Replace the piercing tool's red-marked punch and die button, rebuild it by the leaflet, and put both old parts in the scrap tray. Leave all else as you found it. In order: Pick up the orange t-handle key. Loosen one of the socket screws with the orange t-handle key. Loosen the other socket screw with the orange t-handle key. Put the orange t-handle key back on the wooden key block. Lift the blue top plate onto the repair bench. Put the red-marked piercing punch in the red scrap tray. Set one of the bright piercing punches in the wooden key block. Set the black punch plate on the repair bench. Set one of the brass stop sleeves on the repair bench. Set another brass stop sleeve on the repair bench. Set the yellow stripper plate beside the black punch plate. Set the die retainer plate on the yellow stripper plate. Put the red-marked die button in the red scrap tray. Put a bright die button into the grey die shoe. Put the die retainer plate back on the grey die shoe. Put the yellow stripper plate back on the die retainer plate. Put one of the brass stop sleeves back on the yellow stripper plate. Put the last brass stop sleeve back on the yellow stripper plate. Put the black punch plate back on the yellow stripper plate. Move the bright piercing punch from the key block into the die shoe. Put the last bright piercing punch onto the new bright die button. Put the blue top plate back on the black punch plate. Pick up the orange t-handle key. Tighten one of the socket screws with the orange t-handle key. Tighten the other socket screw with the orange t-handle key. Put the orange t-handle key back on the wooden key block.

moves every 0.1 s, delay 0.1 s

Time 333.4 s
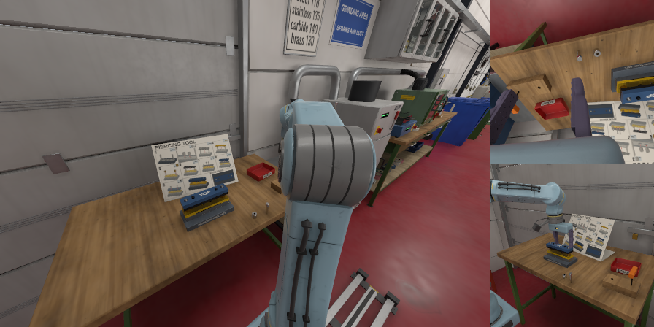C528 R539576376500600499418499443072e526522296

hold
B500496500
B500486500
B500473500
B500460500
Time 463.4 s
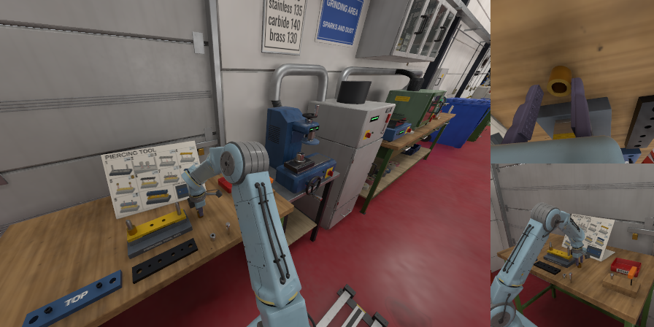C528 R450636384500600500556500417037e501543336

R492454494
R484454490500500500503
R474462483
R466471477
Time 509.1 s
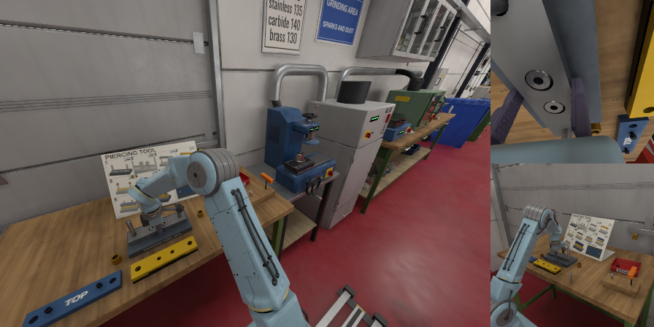C528 R417634357500600500557500418063e483544329

R513482481
R521488470
R526500461
R527508458
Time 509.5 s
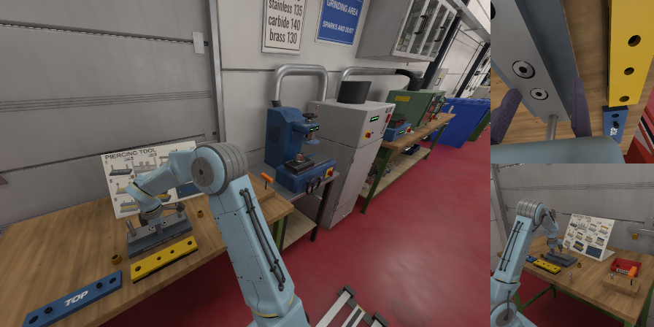C528 R422628350500600500557500418066e489538322

R527509459
R522508466
R515506477
R509503487
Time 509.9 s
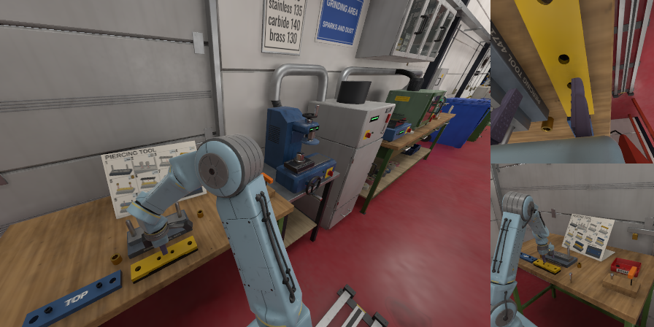C528 R434631333500600500557500418066e495531312

R504501495
R501500499500501500500
hold
hold
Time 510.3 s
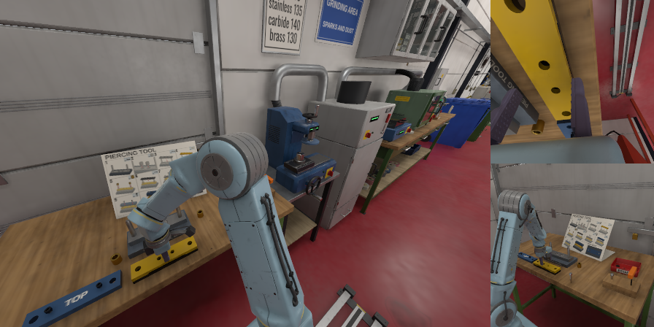C528 R436632329500600500557500418066e497529310

R499508500500500500497
R498515500
R498518501
R498516502
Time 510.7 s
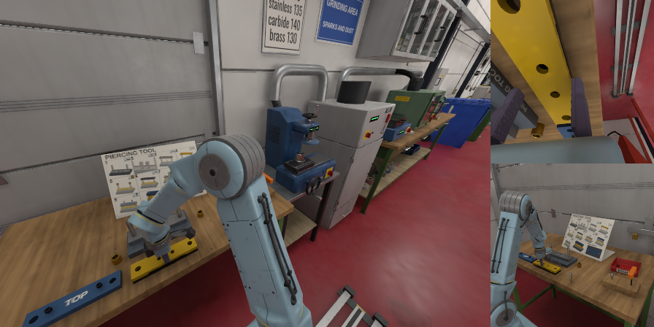C528 R436634329500600500556500417063e495530311

R499510501
hold
R500500500
R500500500500500500460
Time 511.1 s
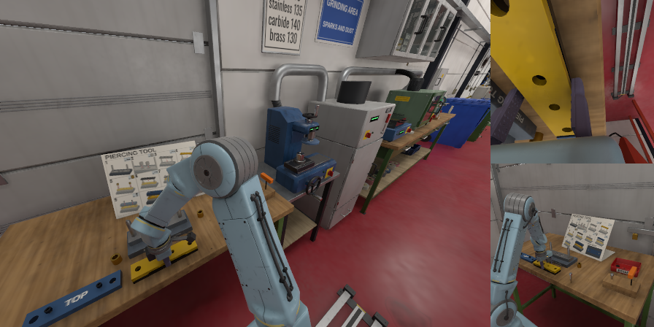C528 R436640330500600500556500417063e493532314

R500500500500500500460
R500499500500500500460
R500499500500500500460
R500499500500500500490
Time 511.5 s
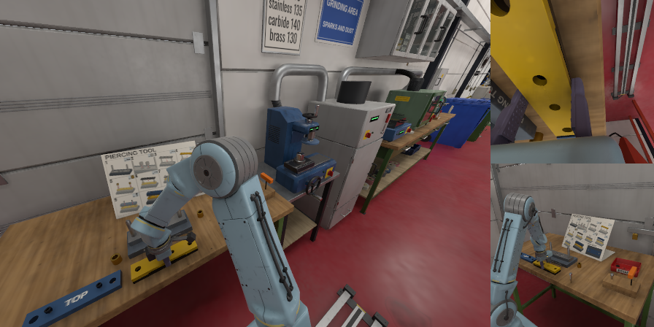C528 R436640330500600500556500417054e493532313

R500499500500500500490
R500499500500500500490
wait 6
R499498500
hold
hold
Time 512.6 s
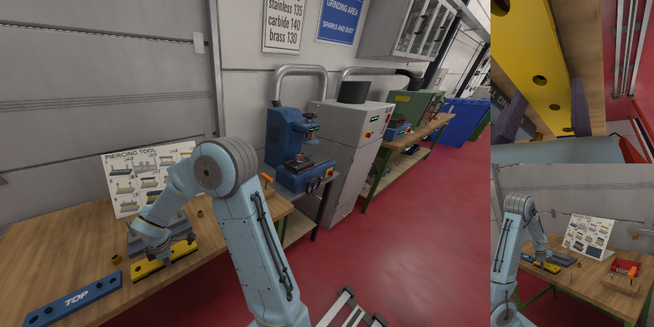C528 R436640330500600500556500417054e493532313

hold
R500490500
R499479501
R498465504
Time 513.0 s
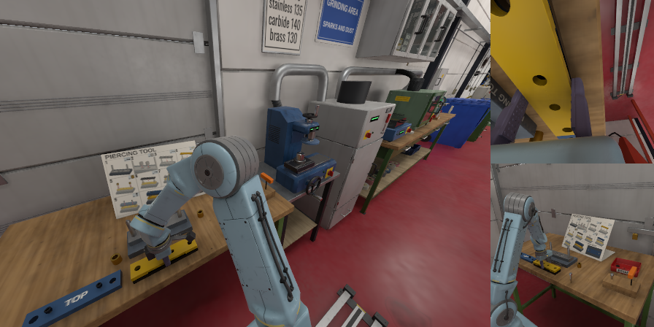C528 R436637330501600499556499417054e493532313

R496452508
R490448515
R485452522
R479462532
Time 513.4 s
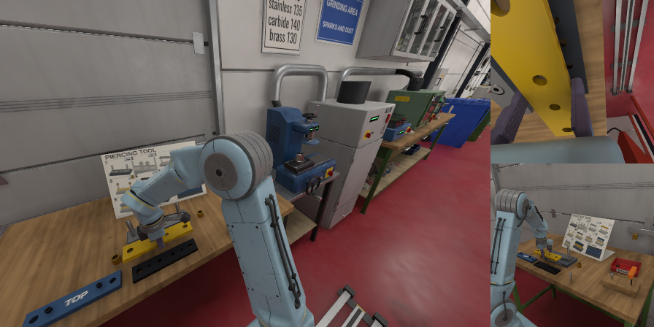C528 R432619334500600500556499417054e499528308

R475470539
R473479541
R475485537501499501500
R482493528501499501500
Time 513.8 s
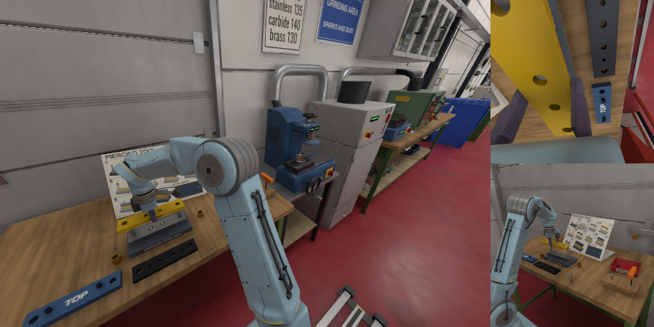C528 R421608351501600499556499417054e493533316

R489501517
R495501508
hold
hold
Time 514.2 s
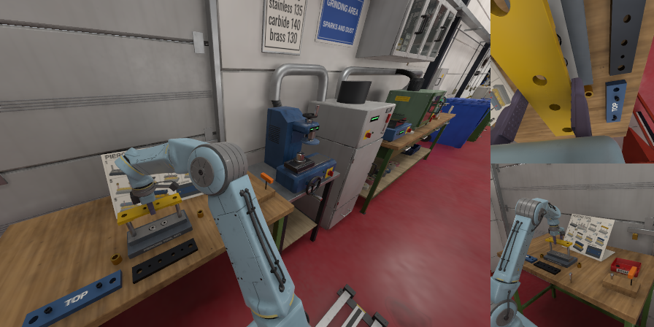C528 R417608357500600499557499418054e488538322

hold
hold
R500497500
hold
R500498500
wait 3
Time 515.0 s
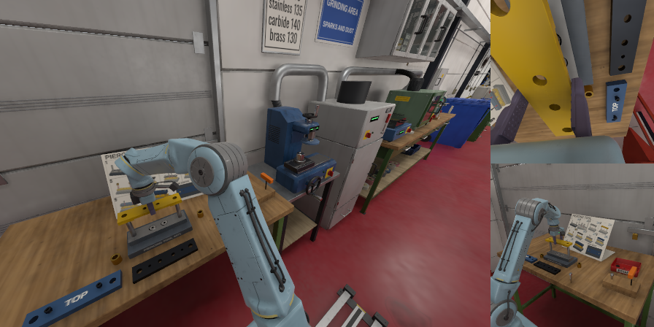C528 R417608357500600499557499418054e488538322

R501503500502500501500
R501510500
R501514500e500504507
R501517500e499505509
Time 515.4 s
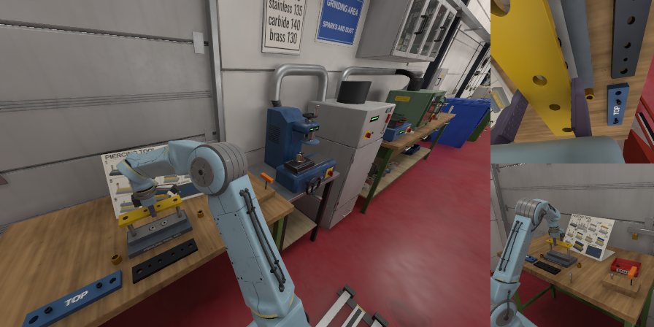C528 R417611357500600500557500418054e488538322

R500522499e497505507
R500525499e494506507
R500525499e494507507
R500523499e494506507
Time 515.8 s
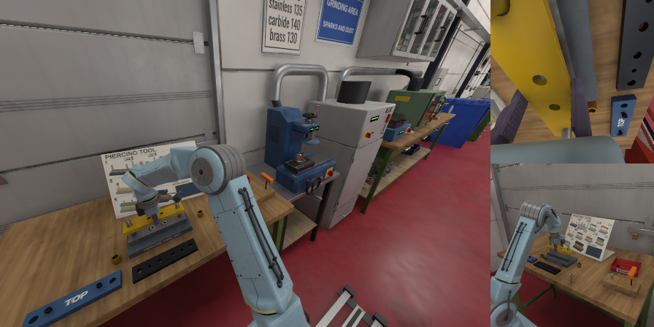C528 R417623357500600500557500418054e487541326

R500518499e495505505
R500511499e496503503
R501504499e498501501
Re499500499
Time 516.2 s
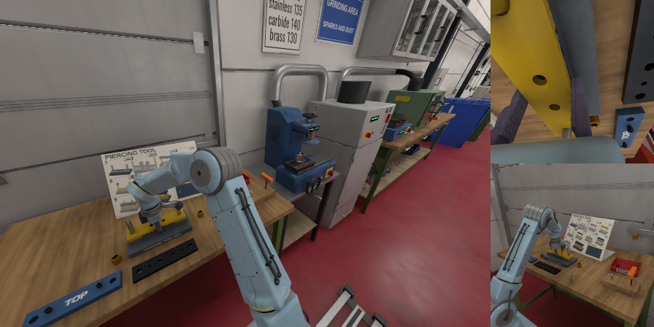C528 R417631357500600500557500418054e485544329

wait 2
R501500499500500500510
R501500499500500500509
R500500500
hold
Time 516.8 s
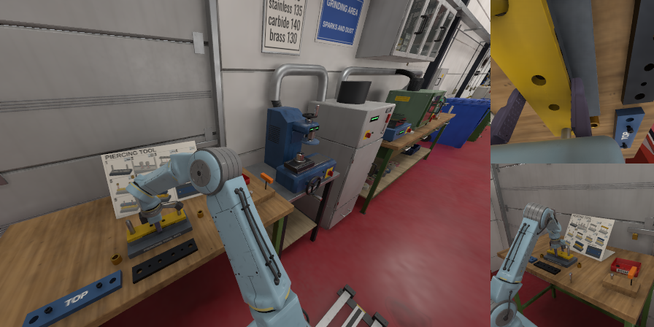C528 R417631357500600500557500418063e485544329

R500501500
hold
hold
hold
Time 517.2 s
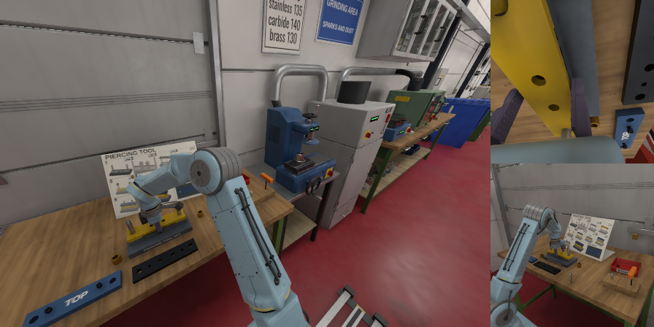C528 R417631357500600500557500418063e485544329

R501492500
R501483499
R499470497
R496461495500500500477
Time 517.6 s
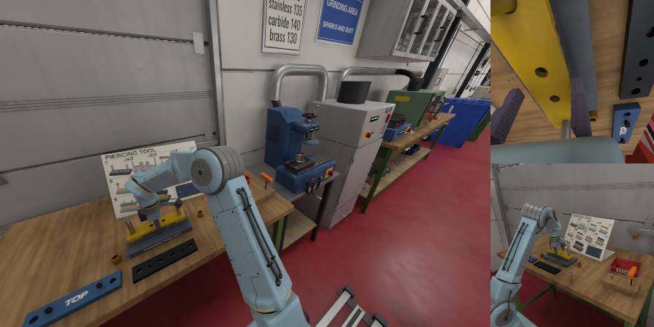C528 R417626357500600500557500418063e486543328

R488458488
R480462480
R472472472
R468484467
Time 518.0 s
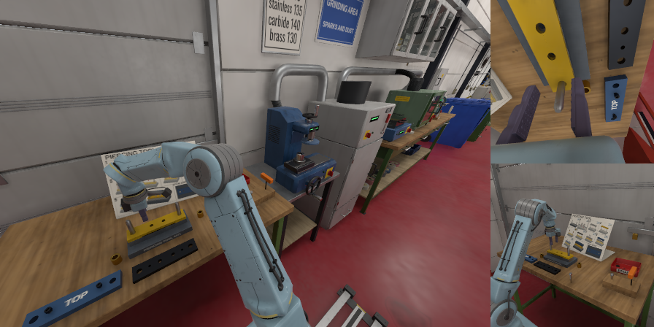C528 R411609350500600501557501418040e486539322

R465499465
R465511465
R471526471
R478537478
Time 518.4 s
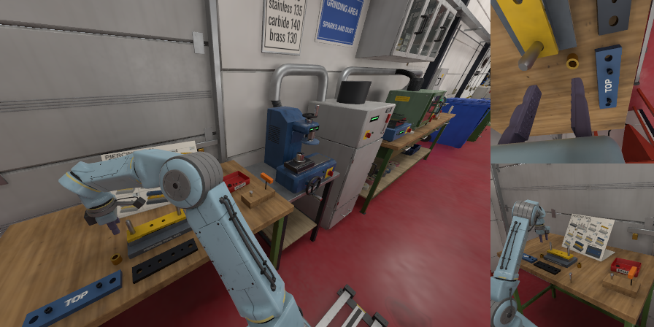C528 R396610335500600501557501418040e475542317

R486543486
R492542492
R496532497
R499521499
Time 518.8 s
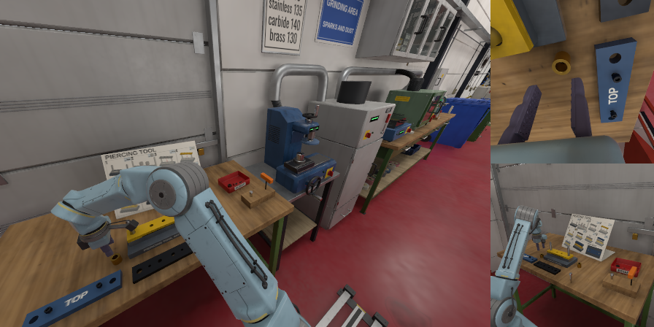C528 R391628329500600501557500418040e467548318

R500510500
hold
hold
hold
R500507501499500500497
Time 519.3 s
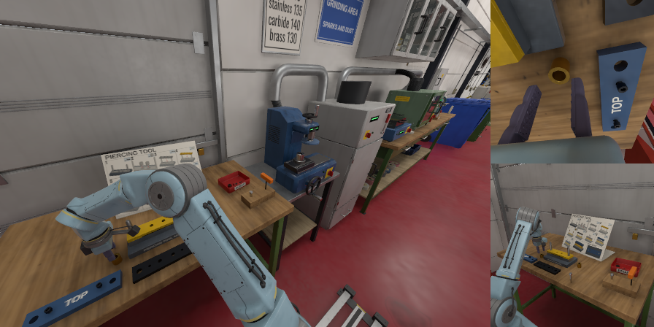C528 R391632329500600501557500418040e465550319

R500515502
R499519502
R499517502
R499511501
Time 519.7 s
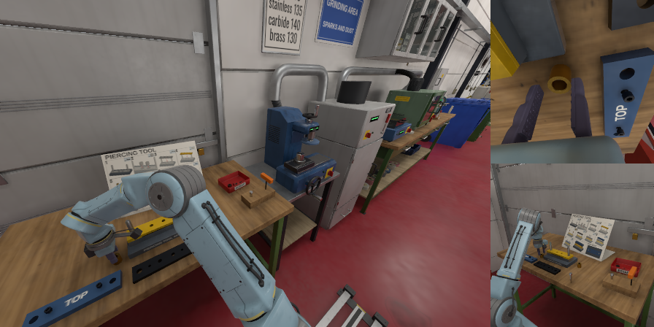C528 R390637330500600500557500418037e464552321

hold
R500499500
R500499500500500500463
hold
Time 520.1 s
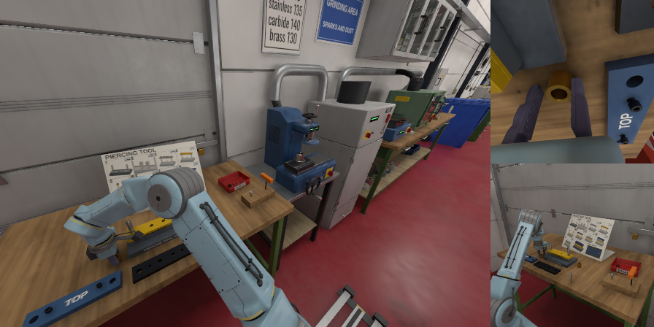C528 R390640330500600500557500418037e463553321

R500500500
hold
hold
hold
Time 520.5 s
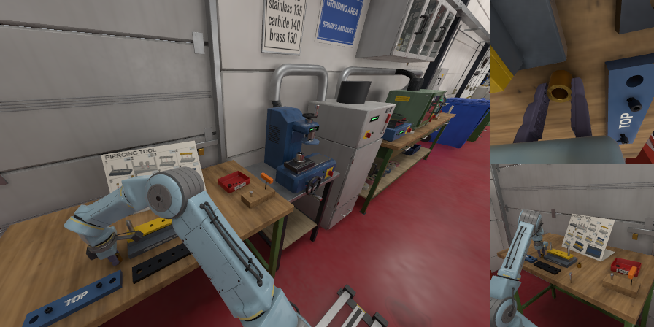C528 R390640330500600500557500418027e463553321

hold
hold
R500493500
R500484500
R501472501
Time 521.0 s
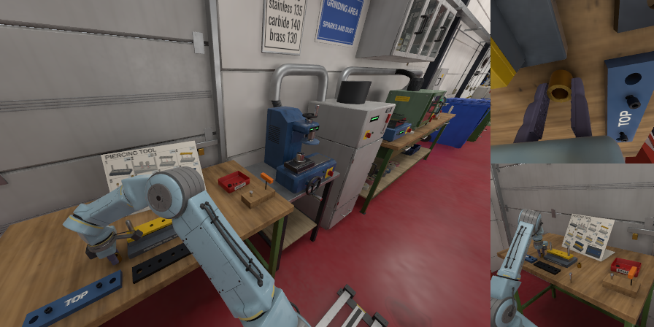C528 R390639330500600500557499418027e463553321

R501463503
R503456505
R504453509
R507455516
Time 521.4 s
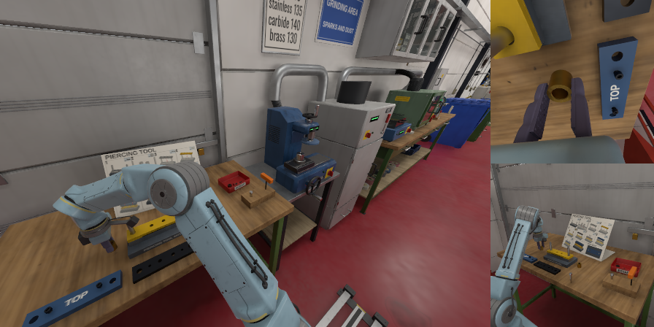C528 R391621332500600500557500418027e467548318

R510460522
R512469528500500500500
R513480530
R510493524
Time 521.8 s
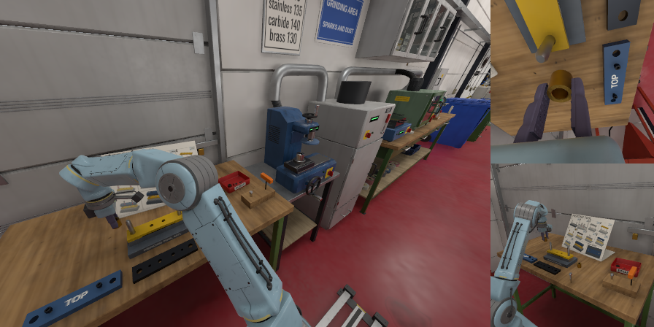C528 R395606342500600500557500418027e472545318

R507501515
R503504506
hold
hold
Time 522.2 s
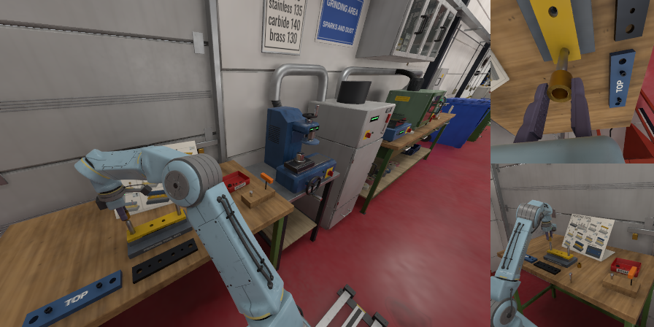C528 R398606348500600500557500418027e474545321

hold
R499507500
R499515500
R500521500
R500524500
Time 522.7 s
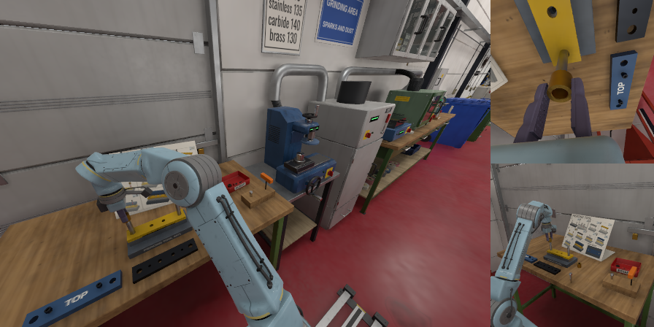C528 R397608348500600500557500418027e474545322

R500528499
R500529499500500500500
R500524499e498507508
R500516499
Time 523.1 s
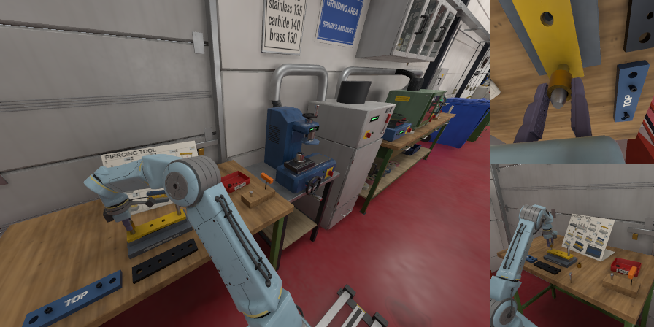C528 R397620348500600500557500418027e472548324

R500509499
hold
hold
R500501499500500500510
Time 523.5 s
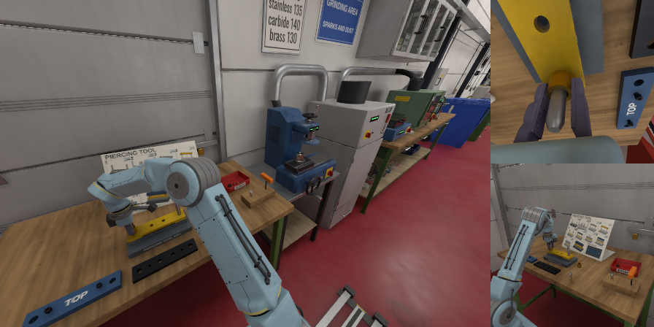C528 R397625348500600500557500418027e472549326

hold
hold
hold
hold
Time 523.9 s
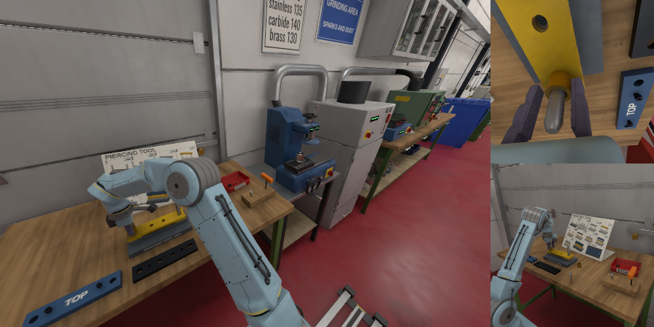C528 R397625348500600500557500418037e472549326

hold
R500492500
R501482499
R501469499
R502461501500500500503
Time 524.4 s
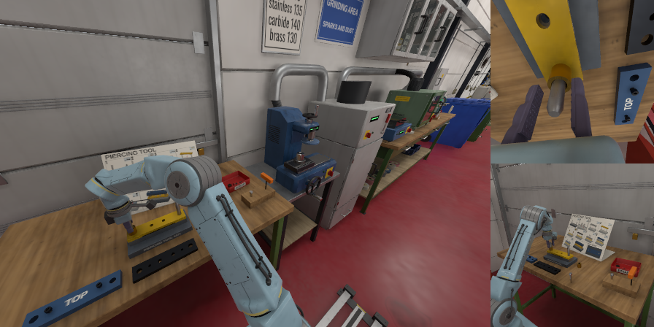C528 R398621348500600500557500418037e473548324

R512462508
R525469516
R536483524
R541495527
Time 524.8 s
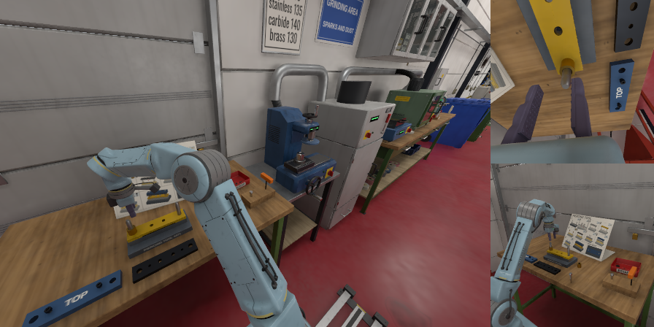C528 R405605353499600500557501418037e479543322

R543502528
R544505529
R544506529
R543507529
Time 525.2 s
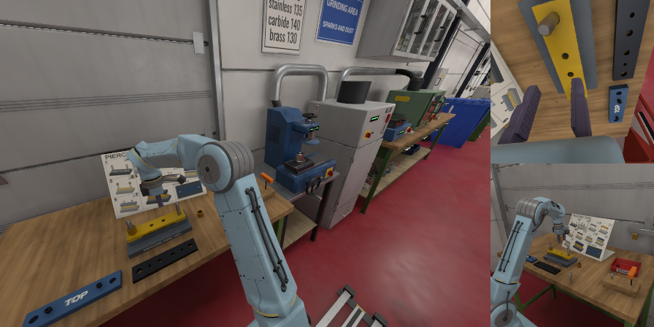C528 R424606365499600500557501418040e491538324

R543510529
R541515527
R536524524
R531533521
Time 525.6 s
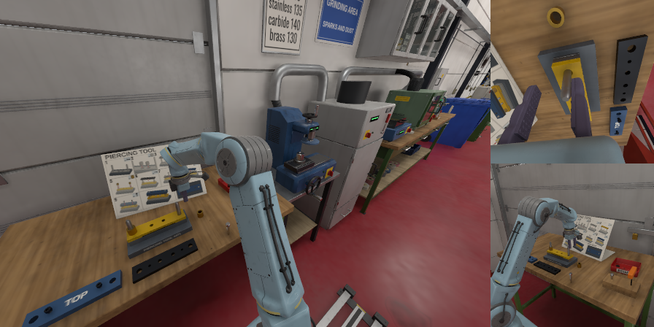C528 R442611378499600500556501417040e501536326

R521540515
R514541509
R506532504
R502521502
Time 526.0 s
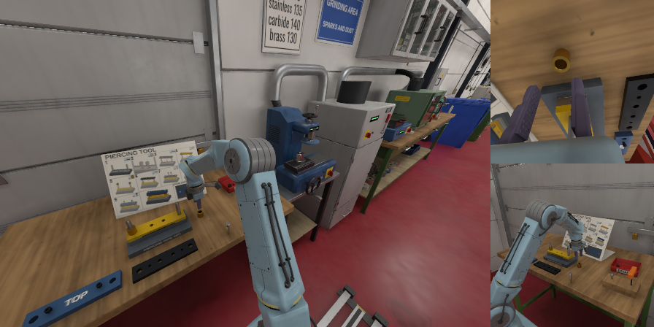C528 R450626383499600500557500418040e504539333

R500511500e501504507
hold
hold
hold
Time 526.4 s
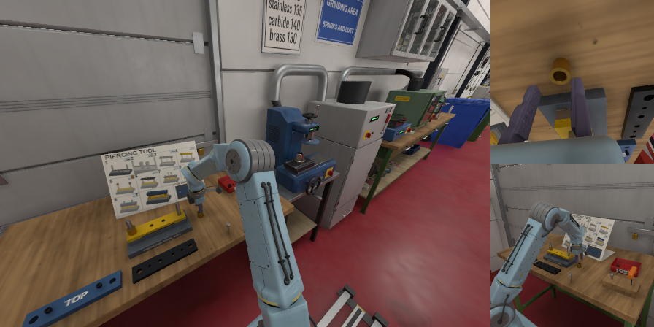C528 R450632384499600500557500417040e504541336

R499508500500500499497
R499515501
R499519502
R499516502
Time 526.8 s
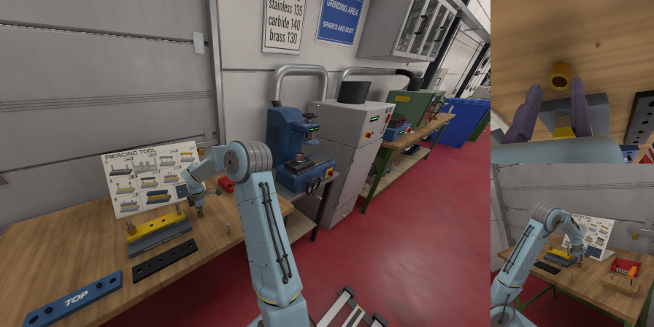C528 R450636384500600500556500417037e503543337

R499510501
R500504500
hold
R500500500500500500463
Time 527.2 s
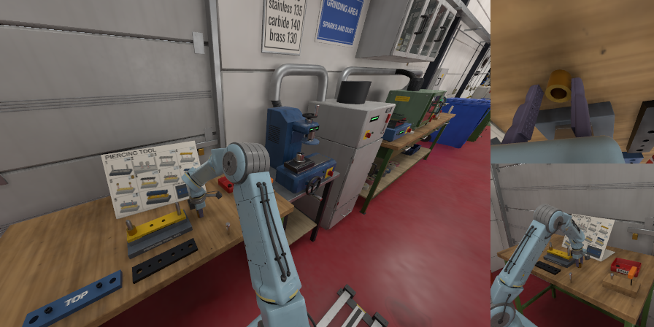C528 R450640384500600500557500418037e502545339

hold
hold
hold
hold
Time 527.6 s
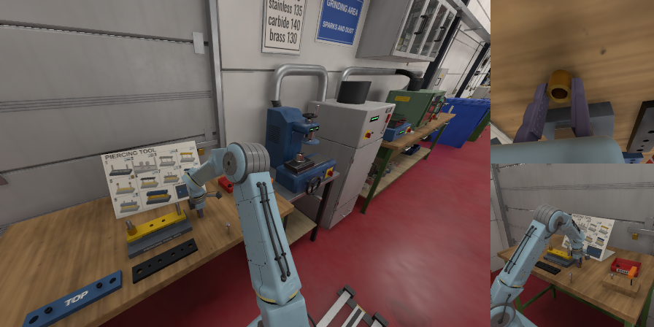C528 R450640384500600500557500418028e502545339

hold
hold
hold
R500492500
R500483500
